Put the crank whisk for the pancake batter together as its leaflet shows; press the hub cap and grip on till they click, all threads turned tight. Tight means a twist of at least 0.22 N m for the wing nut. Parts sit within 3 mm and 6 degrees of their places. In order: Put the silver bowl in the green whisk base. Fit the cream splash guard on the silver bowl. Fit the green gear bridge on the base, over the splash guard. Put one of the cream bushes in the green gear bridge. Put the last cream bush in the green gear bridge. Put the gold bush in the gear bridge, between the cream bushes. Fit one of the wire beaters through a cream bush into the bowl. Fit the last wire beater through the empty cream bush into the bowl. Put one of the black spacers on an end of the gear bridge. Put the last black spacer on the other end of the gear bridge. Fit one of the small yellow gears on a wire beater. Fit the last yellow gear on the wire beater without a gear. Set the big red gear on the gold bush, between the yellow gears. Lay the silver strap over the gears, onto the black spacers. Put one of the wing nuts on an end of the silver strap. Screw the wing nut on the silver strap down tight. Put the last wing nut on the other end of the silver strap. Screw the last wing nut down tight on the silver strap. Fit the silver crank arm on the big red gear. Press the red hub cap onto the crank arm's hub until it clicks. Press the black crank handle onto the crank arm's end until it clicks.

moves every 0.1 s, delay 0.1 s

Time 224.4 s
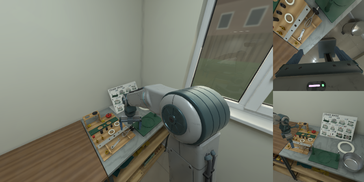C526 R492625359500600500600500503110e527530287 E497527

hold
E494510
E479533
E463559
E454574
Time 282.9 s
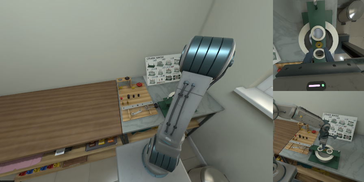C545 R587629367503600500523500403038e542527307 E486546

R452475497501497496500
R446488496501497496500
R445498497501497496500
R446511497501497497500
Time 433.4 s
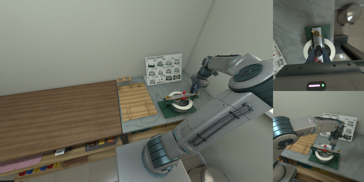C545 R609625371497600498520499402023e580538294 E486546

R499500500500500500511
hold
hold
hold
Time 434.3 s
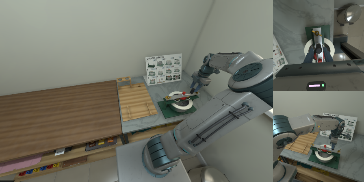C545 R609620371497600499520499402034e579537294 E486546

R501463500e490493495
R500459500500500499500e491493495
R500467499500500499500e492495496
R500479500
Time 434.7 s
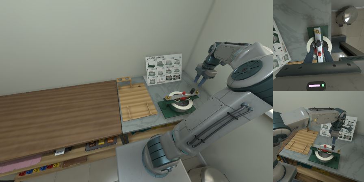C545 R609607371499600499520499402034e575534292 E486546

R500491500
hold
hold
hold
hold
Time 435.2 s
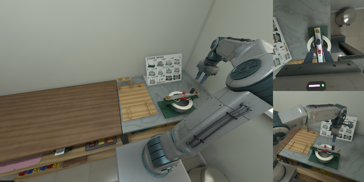C545 R609601371499600499520499402034e573533292 E486546

hold
R500501500
hold
hold
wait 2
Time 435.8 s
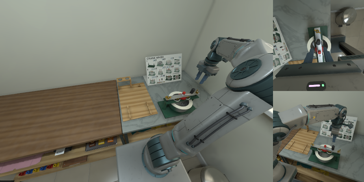C545 R609601371499600499520499402034e573533292 E486546

hold
hold
hold
hold
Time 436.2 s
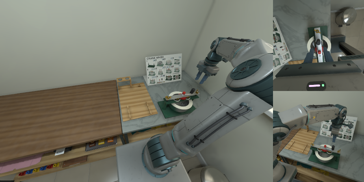C545 R609601371499600499520499402034e573533292 E486546

hold
hold
hold
hold
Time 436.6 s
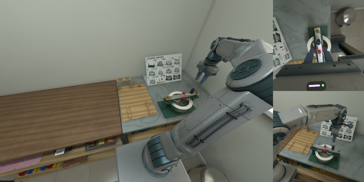C545 R609601371499600499520499402034e573533292 E486546

done
